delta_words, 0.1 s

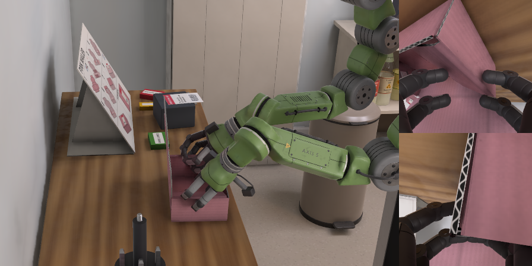R -14 817 1466, -80 60 -3, 17 17 -97, 6, tips 19 -12 133, 18 9 127, -18 7 127, -18 -3 128. L 18 800 1282, -49 79 37, -45 14 -88, 39, tips 18 27 131, 18 -28 132, -18 -26 131, -18 26 131. Base. Camera 866, 1 45 90, 100 -3 0

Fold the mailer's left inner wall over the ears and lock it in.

R down 5 away 1 tipaway 0 close 6t499520485i499483487m500481488r500516488 L down 16 away 1 tipaway 0 close 4t500499500i500504499m500500500r500500500 B500500500
